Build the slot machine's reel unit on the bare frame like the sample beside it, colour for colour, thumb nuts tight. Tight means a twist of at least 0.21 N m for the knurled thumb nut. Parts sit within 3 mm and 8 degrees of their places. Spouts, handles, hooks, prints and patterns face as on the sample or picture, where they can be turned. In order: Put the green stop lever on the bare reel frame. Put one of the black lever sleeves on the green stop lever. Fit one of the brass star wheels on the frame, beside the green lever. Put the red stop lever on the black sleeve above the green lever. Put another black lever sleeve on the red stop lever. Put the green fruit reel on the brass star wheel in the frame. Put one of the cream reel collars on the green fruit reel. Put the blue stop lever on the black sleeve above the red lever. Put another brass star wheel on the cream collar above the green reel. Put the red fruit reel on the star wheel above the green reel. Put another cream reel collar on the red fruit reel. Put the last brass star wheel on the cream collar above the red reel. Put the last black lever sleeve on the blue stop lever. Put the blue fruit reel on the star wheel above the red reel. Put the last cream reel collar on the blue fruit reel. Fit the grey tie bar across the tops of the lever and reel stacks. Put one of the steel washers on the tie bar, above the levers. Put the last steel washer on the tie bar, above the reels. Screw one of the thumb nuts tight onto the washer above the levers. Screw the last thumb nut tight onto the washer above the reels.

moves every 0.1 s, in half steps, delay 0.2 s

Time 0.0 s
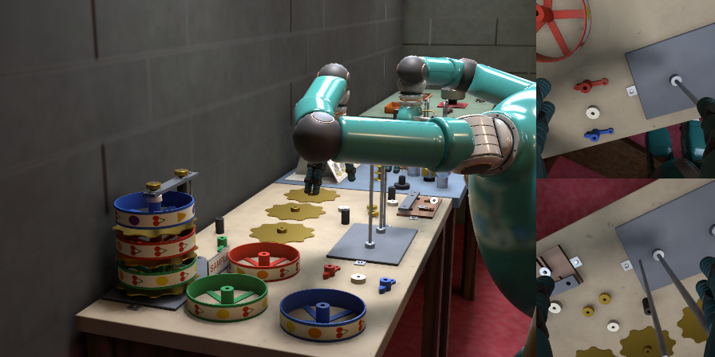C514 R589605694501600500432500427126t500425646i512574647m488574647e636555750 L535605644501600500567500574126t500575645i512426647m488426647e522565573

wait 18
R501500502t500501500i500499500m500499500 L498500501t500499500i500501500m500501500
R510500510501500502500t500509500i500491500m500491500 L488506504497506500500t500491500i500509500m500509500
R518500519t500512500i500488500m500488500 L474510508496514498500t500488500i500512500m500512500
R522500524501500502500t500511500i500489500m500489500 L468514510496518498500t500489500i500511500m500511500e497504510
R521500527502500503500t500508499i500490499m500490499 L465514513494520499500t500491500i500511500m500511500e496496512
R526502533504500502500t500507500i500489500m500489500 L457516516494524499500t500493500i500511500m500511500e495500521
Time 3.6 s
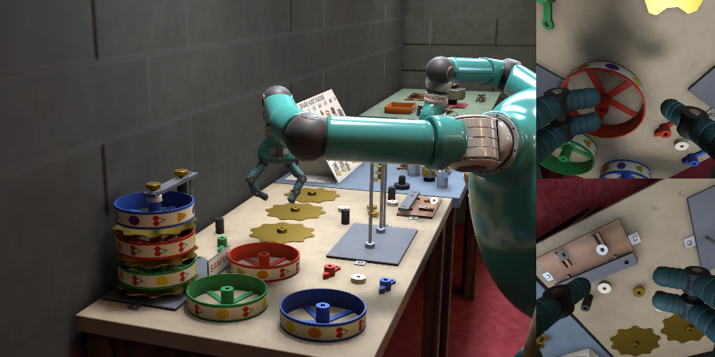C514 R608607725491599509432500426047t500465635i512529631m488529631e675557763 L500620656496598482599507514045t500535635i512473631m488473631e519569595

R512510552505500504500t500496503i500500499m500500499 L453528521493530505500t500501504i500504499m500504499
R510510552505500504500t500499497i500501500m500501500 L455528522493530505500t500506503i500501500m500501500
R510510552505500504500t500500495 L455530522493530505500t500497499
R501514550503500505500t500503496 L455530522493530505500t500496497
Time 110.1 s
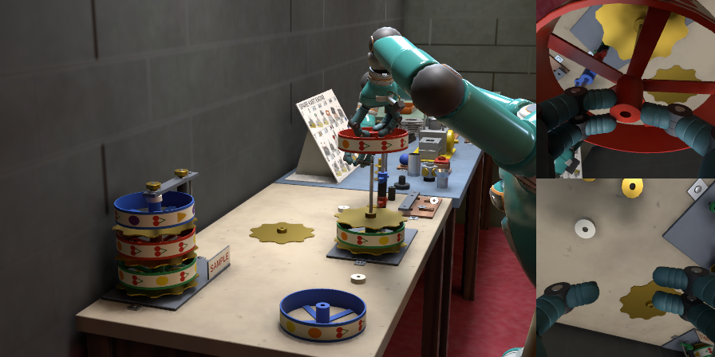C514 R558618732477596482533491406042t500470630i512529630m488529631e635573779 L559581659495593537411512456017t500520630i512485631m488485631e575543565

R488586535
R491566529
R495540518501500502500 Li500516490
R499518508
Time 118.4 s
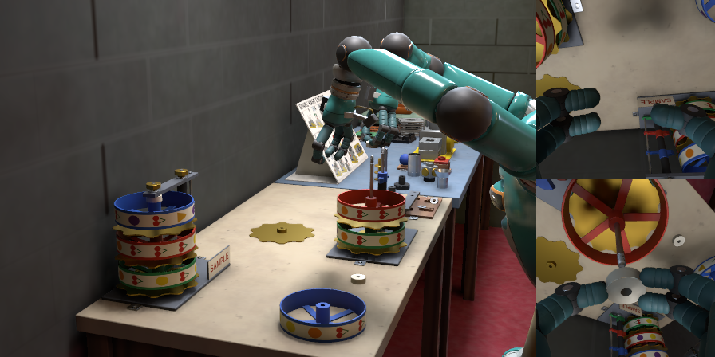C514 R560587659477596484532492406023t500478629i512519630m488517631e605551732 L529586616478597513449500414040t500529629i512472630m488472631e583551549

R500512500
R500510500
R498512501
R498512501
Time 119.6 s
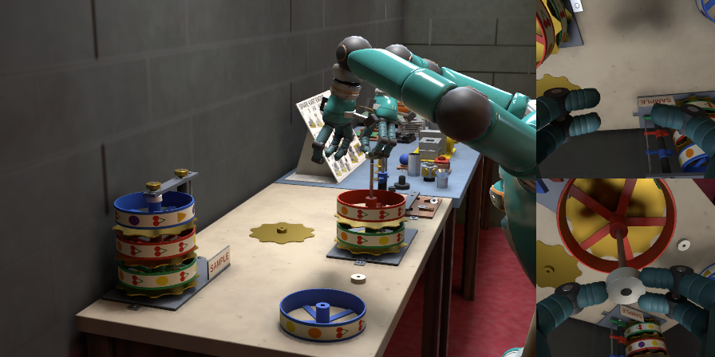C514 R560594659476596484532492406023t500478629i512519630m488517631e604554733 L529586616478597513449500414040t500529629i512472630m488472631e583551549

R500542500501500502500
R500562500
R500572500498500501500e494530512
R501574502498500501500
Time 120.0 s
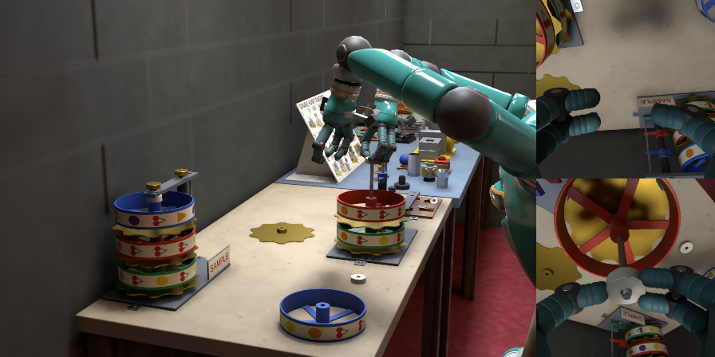C514 R560598659476596485532493406023t500478629i512519630m488517631e604557734 L529586616478597513449500414040t500529629i512472630m488472631e583551549

R501566502
R500552500
R500536500
R500518500
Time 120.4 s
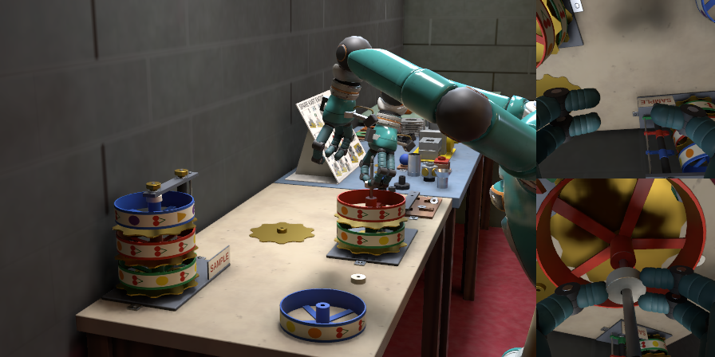C514 R560614659475595484532493406023t500478629i512519630m488517631e602565737 L529586616478597513449500414040t500529629i512472630m488472631e583551549

R500506500
hold
hold
Rt500506497i500494498m500495498 Lt500498500i500501500m500501500
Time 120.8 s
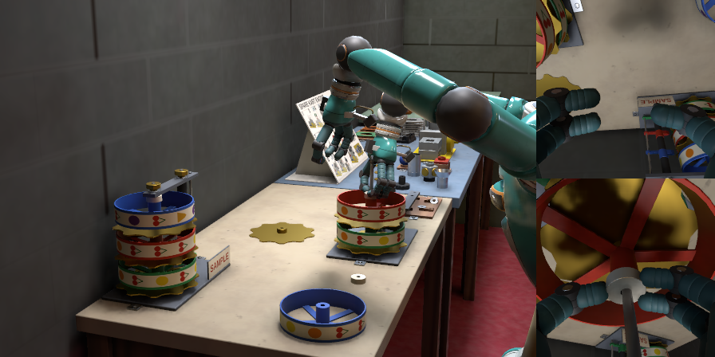C514 R560618659475595484532493406023t500478629i512519630m488517631e602566737 L529586616478597513449500414040t500529629i512472630m488472631e583551549

Rt500500501i500499500m500499500 Lt500495499i500504499m500504499
Rt500498500i500501500m500501500 Lt500498500i500502500m500502500
Rt500497500i500503500m500503500 Lt500495498i500504499m500505499
Rt500496500i500505500m500504500 Lt500499500i500501500m500501500
Rt500493500i500509500m500510500 Lt500501501i500500501m500500501
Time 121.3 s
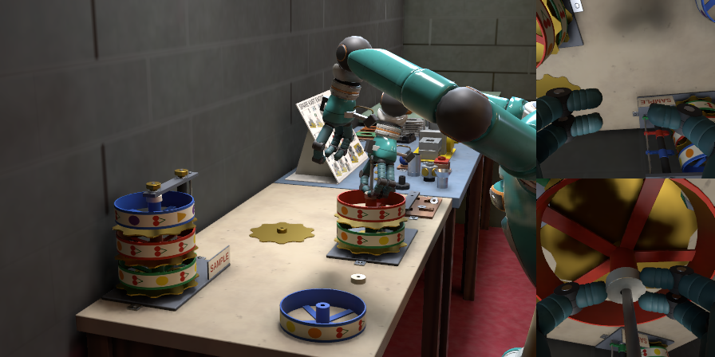C514 R560618659475595484532493406026t500476630i512520630m488518631e602566737 L529586616478597513449500414034t500526629i512474630m488474630e583551549

Rt500495500i500507500 Li500499501m500498501
Rt500498500
Rm500502500 Lt500501500m500499500
hold
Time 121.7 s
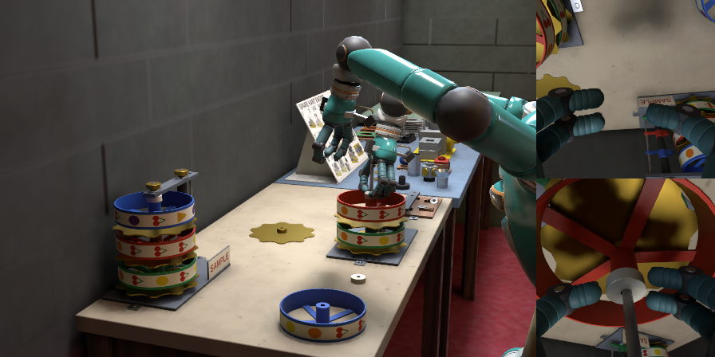C514 R560618659475595484532493406038t500471630i512527631m488526631e602566737 L529586616478597513449500414034t500526629i512475631m488475631e583551549

hold
hold
R503486500 L496508512
R506462501 L490524534
R513434505502500499500 L484540560502500499500
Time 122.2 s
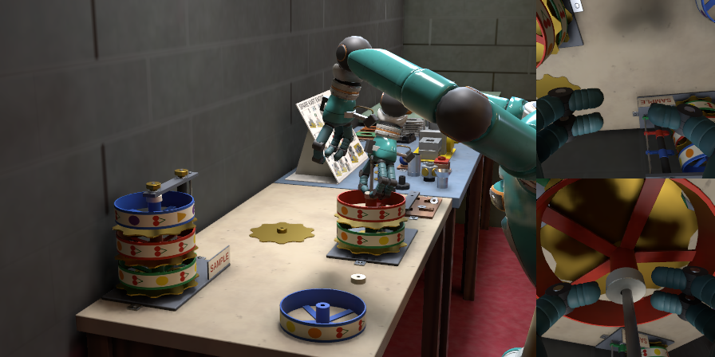C514 R560617659475595484532493406040t500471630i512528631m488528631e602566737 L529587617478597513449500414035t500527630i512475631m488474631e582551549

R523414508502502496500 L478552579
R530402511501504494500e520442501 L475558589503500500500
R532400511501504494500 L475560593504502499500
R537404521501504494500 L477558592
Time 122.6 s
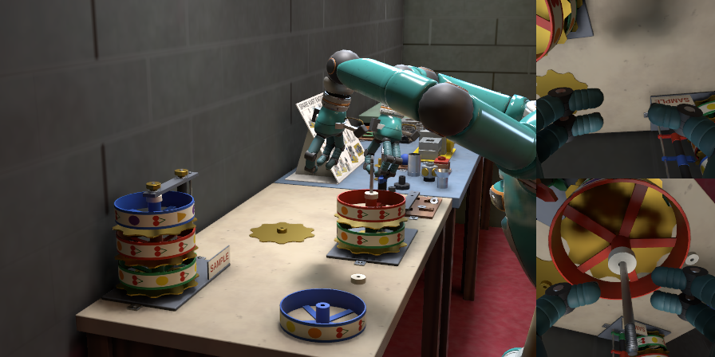C514 R564600661477596485531493405040t500471630i512528631m488528631e605557737 L524597632478597514449501414035t500527630i512475631m488474631e574550560

R538414537503506493500 L476560591504500499500
R540442560501506492500 L474560592e462510578
R539478580501506492500e538492564 L474560592503502500500e466512580
R535512595501504492500e540510577 L475560593503502500500
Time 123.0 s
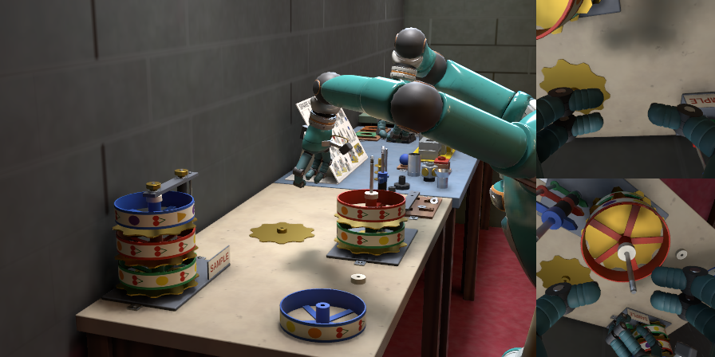C514 R571583666480597487527493404040t500471630i512528631m488528631e609549739 L519609650479596516449504414035t500527630i512475631m488474631e567551571

R531534596503504493500 L475558593504500499500
R526546592503504493500 L476560591504500499500
R525548590501504494500 L475560589
R523548592501504494500 L476564588503502500500
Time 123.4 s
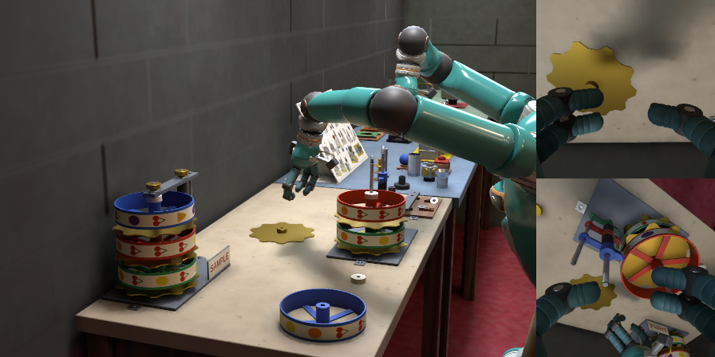C514 R579588688485598489523492403040t500471630i512528631m488528631e619553759 L513623672480596519448506415035t500527630i512475631m488474631e559557595

R524548593503504493500e559528566 L478568587504502499500
R526550592503504493500 L482566569
R525550590501504494500 L488560542503500500500
R525548590501504494500 L494542519
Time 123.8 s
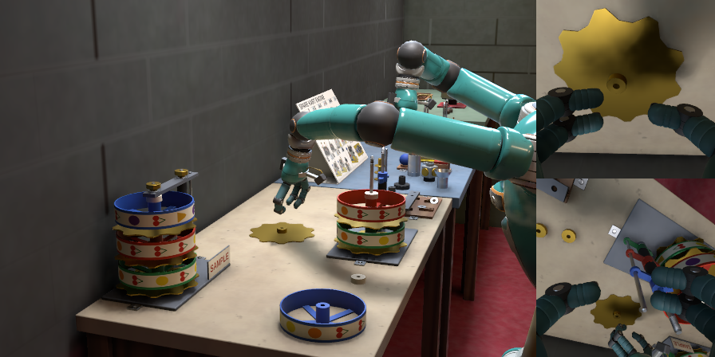C514 R585598708489599490520492402040t500471630i512528631m488528631e632560774 L508637690481596520447507415035t500527630i512475631m488474631e556568613

R525548590501504494500 L497518507
R523548592501504494500
R523550592503504493500e575514533
R521550593503504493500
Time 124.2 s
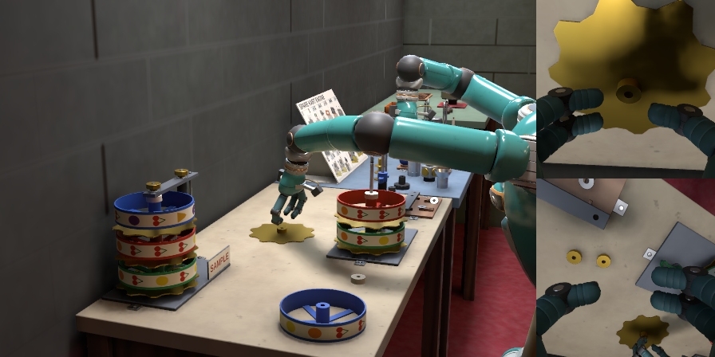C514 R590609728492599490517491402040t500471630i512528631m488528631e647566784 L508643692480596521447508415035t500527630i512475631m488474631e556572616

R517552591501504494500 L499500498
R513554591501504494500
R508554592501504494500
R503556591501504494500
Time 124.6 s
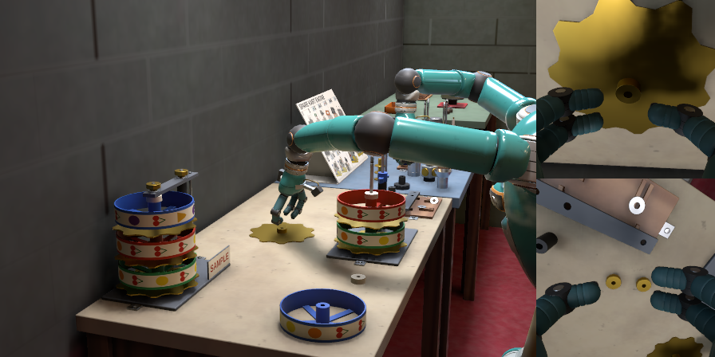C514 R594620748496599491513491401040t500471630i512528631m488528631e661569789 L508643692480596521447508415035t500527630i512475631m488474631e556572616

R499556589501504494500
R496552578502504496500
R497540561502502496500
R498526538
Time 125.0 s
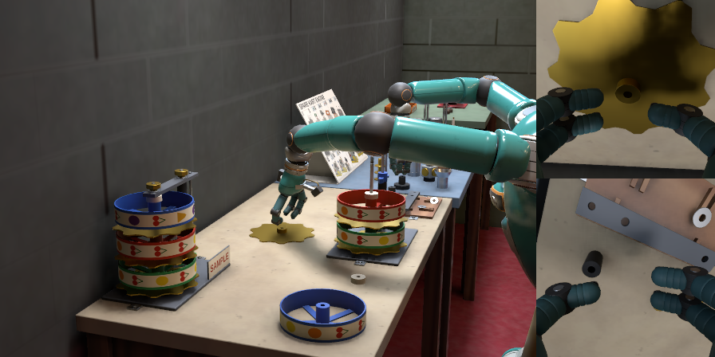C514 R595631764500600491511491401040t500471630i512528631m488528631e666572790 L508643692480596521447508415035t500527630i512475631m488474631e556572616

R499512516
R500502503
hold
hold
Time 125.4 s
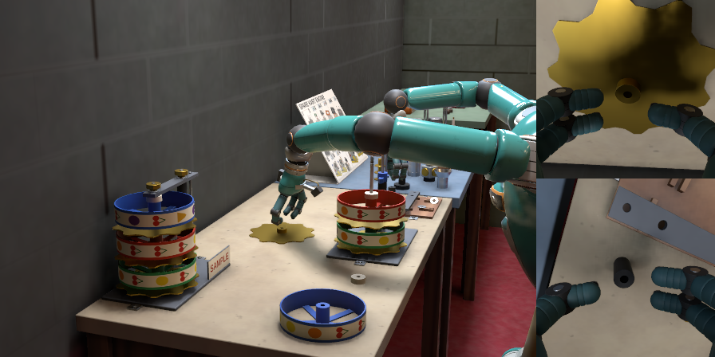C514 R594635771501600491510491401040t500471630i512528631m488528631e666574791 L508643692480596521447508415035t500527630i512475631m488474631e556572616

hold
L495518503
L490536507
L492544506
L495534503503500500500
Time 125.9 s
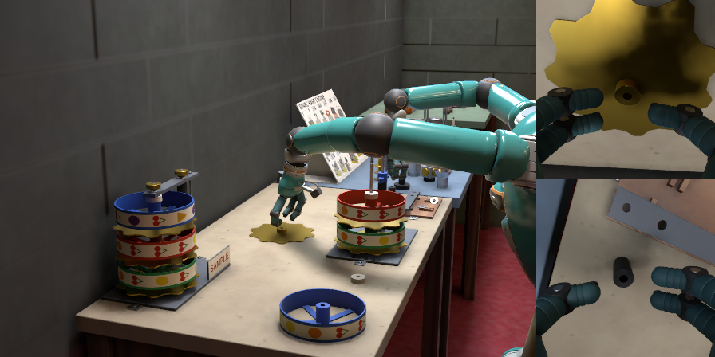C514 R594635771501600492510492401040t500471630i512528631m488528631e666574791 L507645693480596521447508415035t500527630i512475631m488474631e556572617

L498520501
L498506501
hold
L500504500
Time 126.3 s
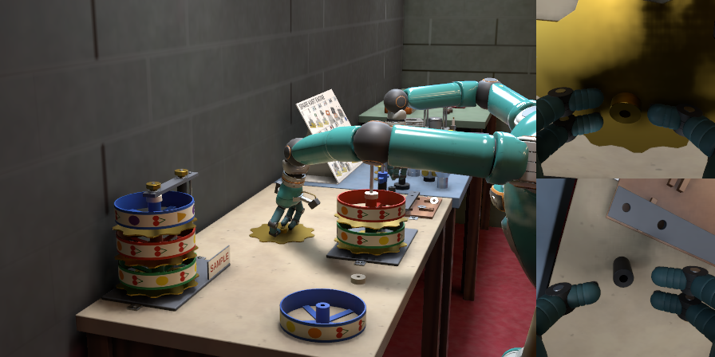C514 R594635771501600492510492401040t500471630i512528631m488528631e666574790 L506651693480595522447509416035t500526629i512475631m488474631e556577618

Lt500496501i500504500m500504500
Lt500495501i500505500m500505500
Li500505500m500505500
Li500505500m500505500
Lt500498500i500499500m500505500
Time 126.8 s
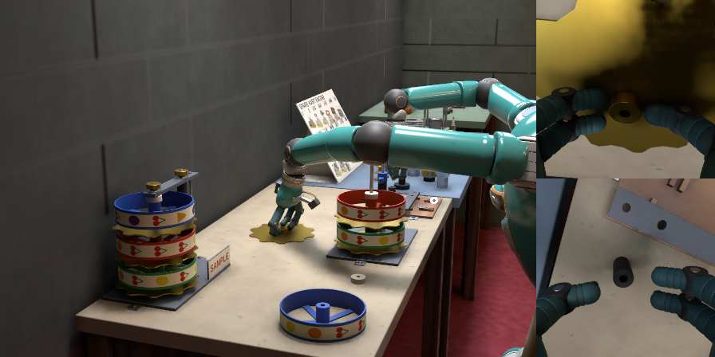C514 R594635771501600492510492401040t500471630i512528631m488528631e666574790 L506651693480595522447508416027t500522629i512478631m488478631e556577618

Lt500498500i500499500m500505500
Lt500503500m500505500
Lm500505500
Lm500505500
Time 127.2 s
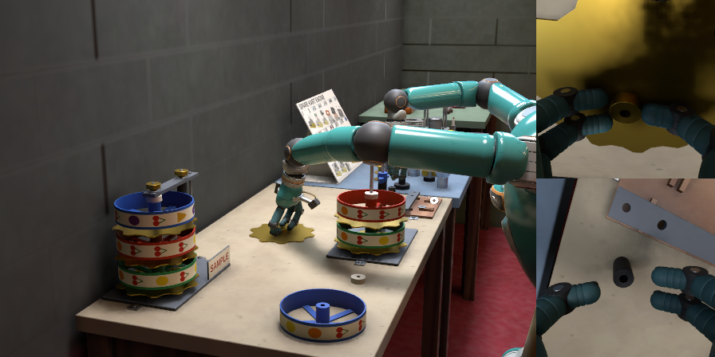C514 R594635771501600492510492401040t500471630i512528631m488528631e666574791 L506651693480595522447509416023t500521629i512478630m488483631e556577618

Lt500493498i500505498m500505497
Lt500486494i500511495m500509494
Lt500481490i500515493m500513491
Lt500484491i500511495
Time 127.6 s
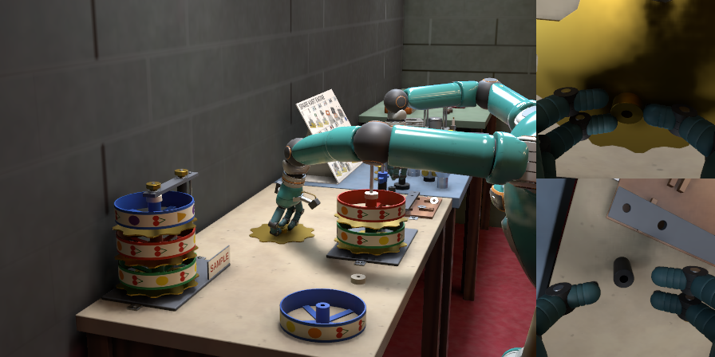C514 R594635771501600492510492401040t500471630i512528631m488528631e666574791 L506651694480595522447509416021t500521629i512480630m488486631e556577618

Lt500483491i500511496m500516491
Lm500517491
Li500511495
hold
L501500502
L503490500
L503472500500502500500
L505440497501506502500
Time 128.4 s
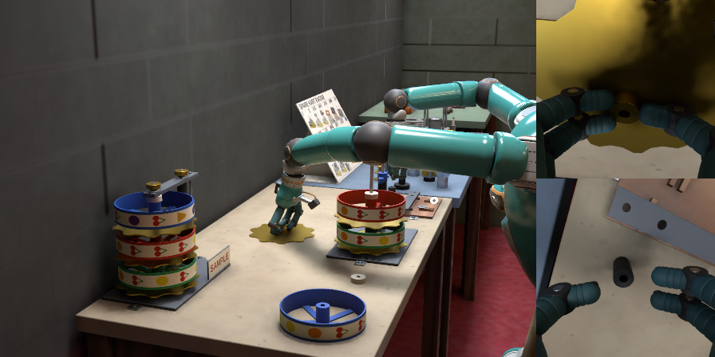C514 R594635771501600492510492401040t500471630i512528631m488528631e666574791 L506651693480596522447508416017t500519629i512484629m488485631e556577618

L511414492501508502500
L519398489500512500500
L522392487500514500500
L522392487500516500500
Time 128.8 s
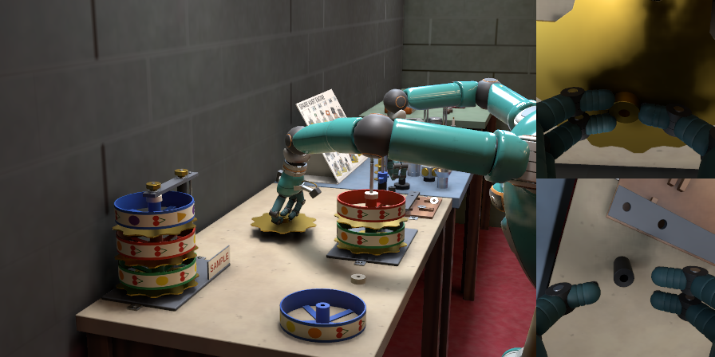C514 R594635771501600492510492401040t500471630i512528631m488528631e666574790 L508638692481595523443508418017t500519629i512483629m488485631e556568614

L524394486500516500500e511448478
Re499492498 L528396485502516499500e513448476
L535400483502516499500e515450472
L542404480500516500500
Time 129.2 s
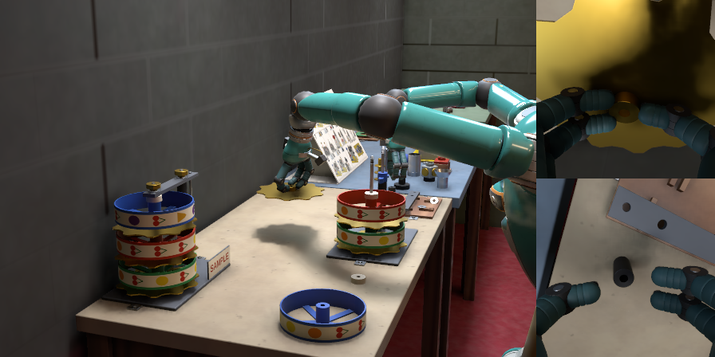C514 R594635771501600492510491401040t500471630i512528631m488528631e666574791 L512619690483595525435508424017t500519629i512483629m488485631e558560609

L555412478499516498500
L567420477500516500500
L575430474500516500500
L583442468499516498500
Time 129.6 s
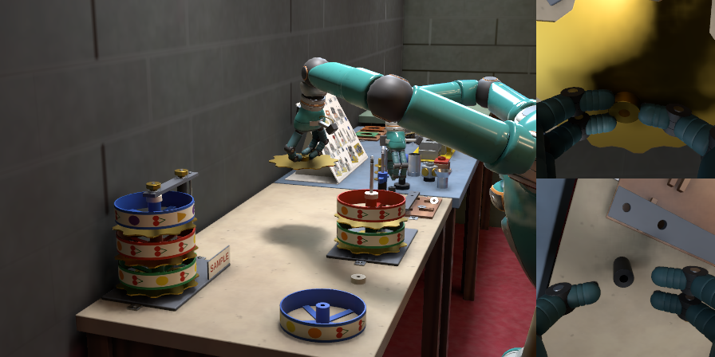C514 R594635771501600491510491401040t500471630i512528631m488528631e666573790 L523596685487595527426509433017t500519629i512483629m488485631e562548600

L587452463499516498500
L587466453500516500500
L583476444500518500500
L574492431499518498500e524496422
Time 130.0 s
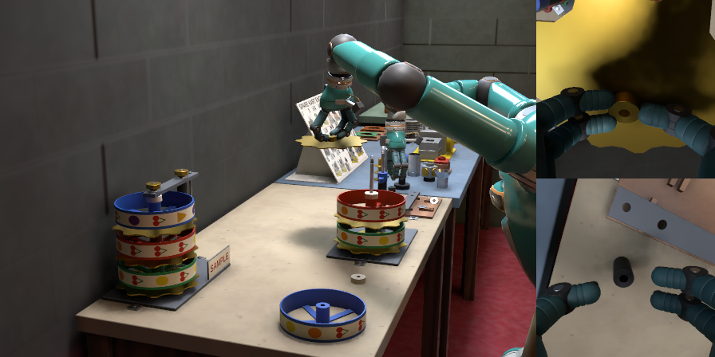C514 R594635771501600491510491401040t500471630i512528631m488528631e666573790 L541585678491595528418509443017t500519629i512483629m488485631e566543588

L565506425499516498500e524504419
L547514435500512497500e519512430
L529512450500508497500
L513508474499504498500
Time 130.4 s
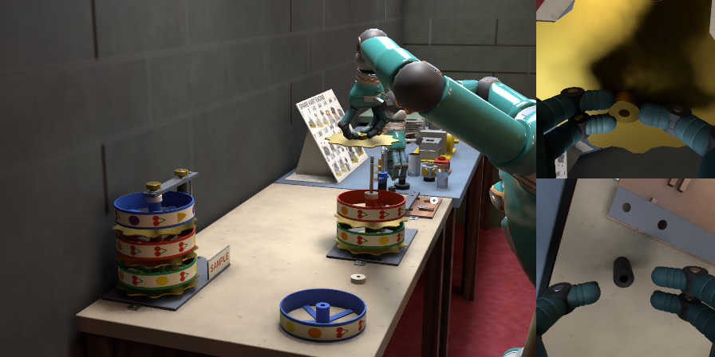C514 R594635771501600491510491401040t500471630i512528631m488528631e666573790 L557585664494595529412509453017t500519629i512483629m488485631e571544572

L504502492
hold
L500498500
Lt500484489i500512493
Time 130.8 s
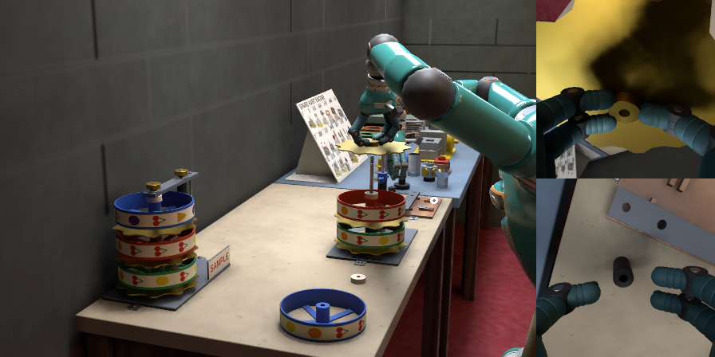C514 R594635771501600492510491401040t500471630i512528631m488528631e666573790 L559586659496595529411510456017t500519629i512483629m488485631e572545569

L499502498
L499506498500502500500
L500510500
L500508500498502501500
